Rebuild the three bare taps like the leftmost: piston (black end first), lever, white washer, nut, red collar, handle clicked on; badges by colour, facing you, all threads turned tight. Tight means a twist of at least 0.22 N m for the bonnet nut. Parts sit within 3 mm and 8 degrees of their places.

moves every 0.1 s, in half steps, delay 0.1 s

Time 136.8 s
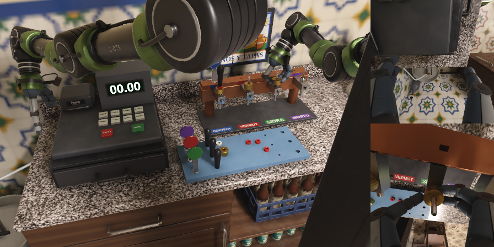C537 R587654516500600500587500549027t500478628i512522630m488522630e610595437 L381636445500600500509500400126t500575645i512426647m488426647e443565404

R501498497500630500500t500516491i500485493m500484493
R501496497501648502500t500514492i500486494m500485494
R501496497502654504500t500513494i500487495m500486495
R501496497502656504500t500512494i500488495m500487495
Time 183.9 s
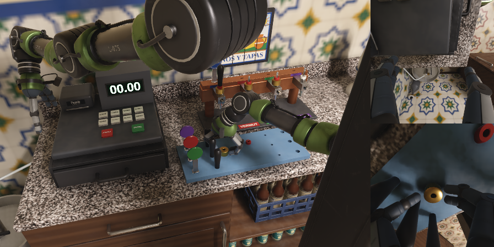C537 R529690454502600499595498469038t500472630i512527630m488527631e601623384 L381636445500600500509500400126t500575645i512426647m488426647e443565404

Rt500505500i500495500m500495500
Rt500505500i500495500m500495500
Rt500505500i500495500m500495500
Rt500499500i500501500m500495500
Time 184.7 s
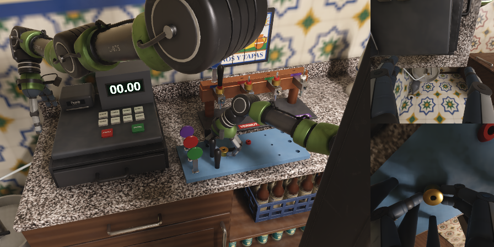C537 R529691454502600499595498469026t500478629i512522630m488521630e601623384 L381636445500600500509500400126t500575645i512426647m488426647e443565404

R504500498i500496499m500497499
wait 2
R504498498
R504496498
R504488498t500505498m500496499
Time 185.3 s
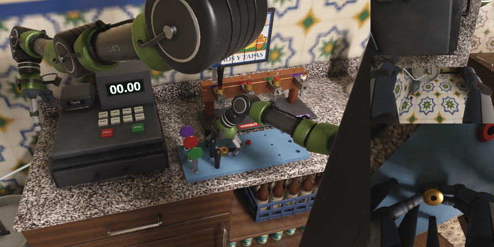C537 R529691454502600499595498469026t500479629i512522630m488521630e601623384 L381636445500600500509500400126t500575645i512426647m488426647e443565404

R506480499
R528468504503496503500i500495499
R552458510504492505500
R575448523505490507500i500495498m500495498
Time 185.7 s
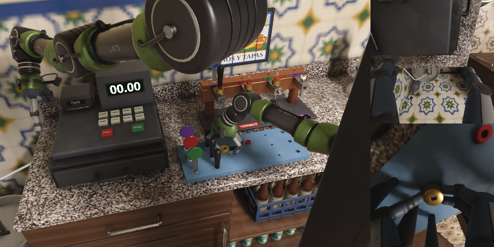C537 R530689454501600500595499470026t500479629i512522630m488521631e602623383 L381636445500600500509500400126t500575645i512426647m488426647e443565404

R588442534504488505500t500506498
R596436548503486503500t500506497i500494497
R599434558503486501500
R600430571502486499500
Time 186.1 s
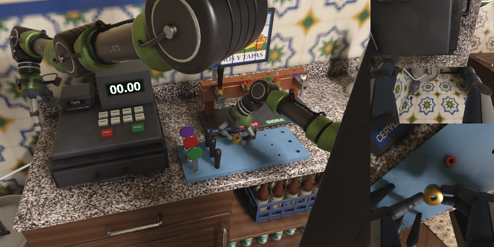C537 R541681458498600502597502475025t500479629i512522631m488521631e607624380 L381636445500600500509500400126t500575645i512426647m488426647e443565404

R600426577503486497500
R602424583502486495500
R604422586502486495500
R604422591502486495500
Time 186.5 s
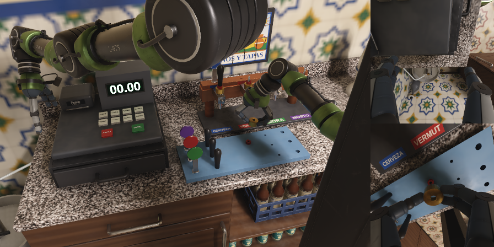C537 R559669472499600503599502484025t500479629i512522631m488521631e608623386 L381636445500600500509500400126t500575645i512426647m488426647e442565404

R604422593502486495500
R603424593502486495500
R603426593502486495500
R602428592502486495500
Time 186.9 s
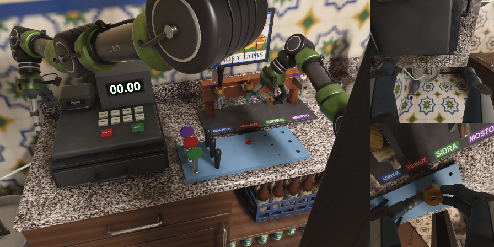C537 R576656487501600504600500492025t500479629i512522631m488521631e609620400 L381636445500600500509500400126t500575645i512426647m488426647e442565404

R601432590501486497500
R600438588501486497500
R597442585501484497500
R593450580501484497500
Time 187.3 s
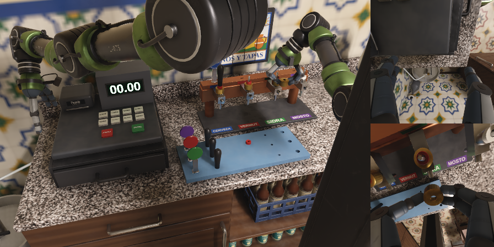C537 R592645502502600505600498500025t500479629i512522631m488521631e613613416 L381636445500600500509500400126t500575645i512426647m488426647e442565404

R590458575499484498500
R585472566497484499500
R579482558496482500500
R567492545494480501500
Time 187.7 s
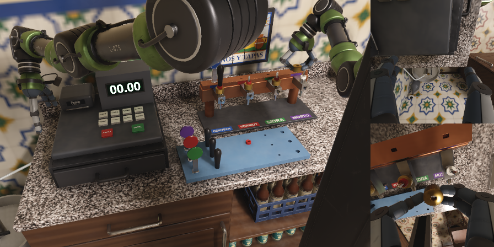C537 R606638515503600505600497509025t500479629i512522631m488521631e618602430 L381636445500600500509500400126t500575645i512426647m488426647e442565404

R555500533492480501500
R537502517494486501500
hold
hold
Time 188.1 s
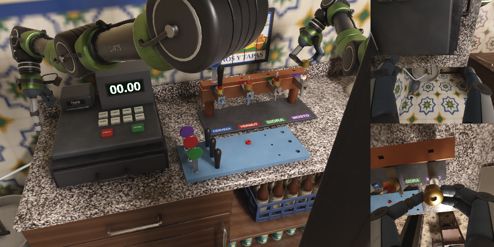C537 R616638522502600501598498520025t500479629i512522631m488521631e623593439 L381636445500600500509500400126t500575645i512426647m488426647e442565404

hold
hold
hold
hold
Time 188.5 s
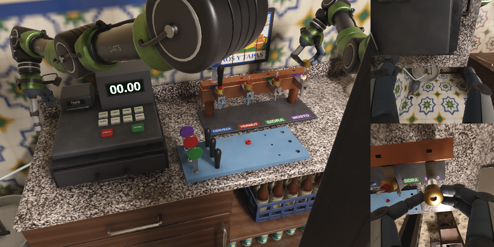C537 R617638522502600500598498521025t500479629i512522631m488521631e623592440 L381636445500600500509500400126t500575645i512426647m488426647e442565404

Rt500505498m500494497
R501498497
hold
hold
R499498498504500498500
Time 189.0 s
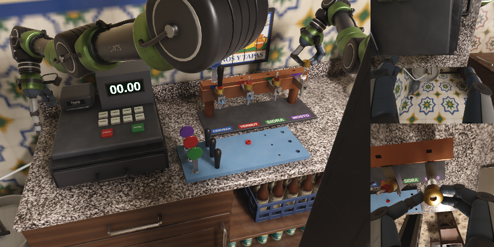C537 R617638522502600500598498521025t500479629i512521630m488521630e623592440 L381636445500600500509500400126t500575645i512426647m488426647e442565404

R499500498505500496500
R499504498
R500510496
R501518497
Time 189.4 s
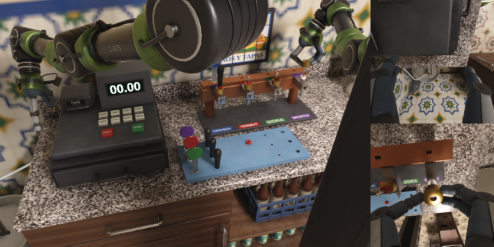C537 R616638523503600502598496521025t500479629i512521630m488521630e623593439 L381636445500600500509500400126t500575645i512426647m488426647e442565404

R503526497
R503538497
R503548497
R501550497502500499500
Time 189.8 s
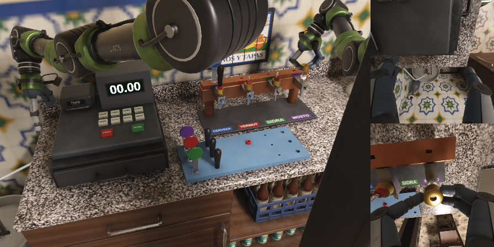C537 R616643522504600502598496521025t500479629i512521630m488521630e623594439 L381636445500600500509500400126t500575645i512426647m488426647e442565404

R501548497
R501538497
R501528497
R501516497
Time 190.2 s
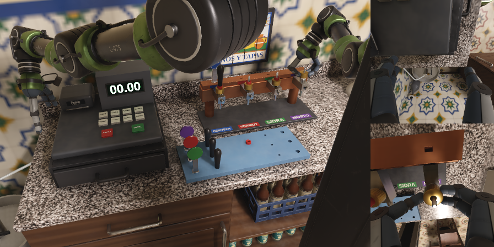C537 R616651522504600503598495521025t500479629i512521630m488521630e623594438 L381636445500600500509500400126t500575645i512426647m488426647e442565404

R501508497
hold
hold
hold
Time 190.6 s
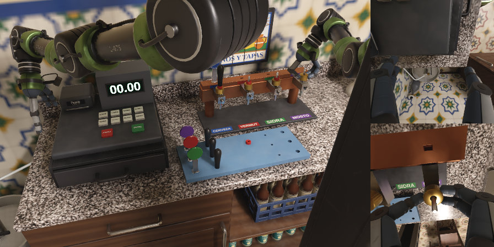C537 R617653522504600503598495521025t500479629i512521630m488521630e623594438 L381636445500600500509500400126t500575645i512426647m488426647e443565404

R500500500498544505500t500507498i500493497m500493497
R500502500496588510500t500510496i500490496m500490496
R500502500496624510500t500511495i500490495m500490495
R500502500499638507500
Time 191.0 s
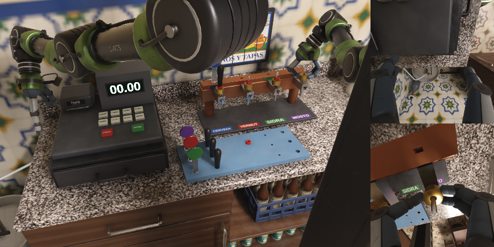C537 R616653522502600501600498493025t500479629i512521630m488521630e623597436 L381636445500600500509500400126t500575645i512426647m488426647e442565404

R500502500500642504500m500490496
R500502500502644504500
R500502500503644503500
R500502500503636503500t500508497i500493497m500493497
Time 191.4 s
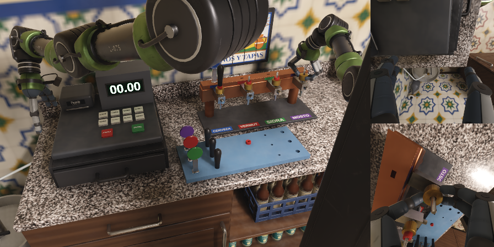C537 R617653523501600498565498424025t500479629i512521630m488521630e621606425 L381636445500600500509500400126t500575645i512426647m488426647e442565404

R500500500505600502500t500503499i500497499m500497499
R500500500504550500500t500499500i500501500m500501500
R499502498503478501500t500498500i500502500m500502500
R501502497500416500500t500497500i500503500m500503500
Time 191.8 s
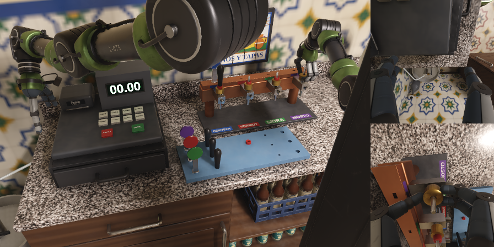C537 R616653523500600500521500402027t500478629i512522630m488522630e617610420 L381636445500600500509500400126t500575645i512426647m488426647e442565404

R501500497500374500500m500503500
R504498498501354502500m500502500
R501496497502348504500t500499500
R502496499502346504500t500499500
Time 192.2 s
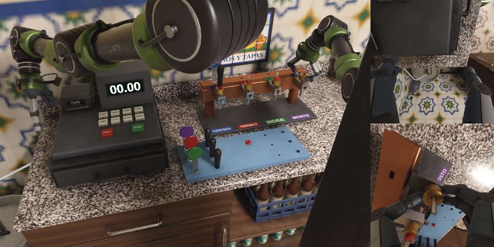C537 R616654522501600499578498437032t500475629i512525630m488524630e620607425 L381636445500600500509500400126t500575645i512426647m488426647e442565404

R499496498502344504500t500499500
R499496498502352504500t500504500i500497501m500496501
R498494496500392504500t500504499i500498500m500498500
R498494496500446504500t500513494i500491497m500491497
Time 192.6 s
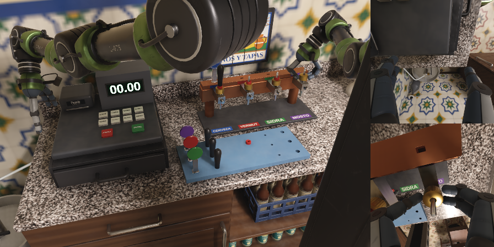C537 R616654523501600500599499517030t500476629i512524630m488523631e623595438 L381636445500600500509500400126t500575645i512426647m488426647e442565404

R501496497501524502500t500503499i500498499m500498499
R501498497500586500500t500507497i500495498m500493497
R503496497500628500500t500508496i500494498m500491496
R501496497500646500500t500507496i500495498m500492497
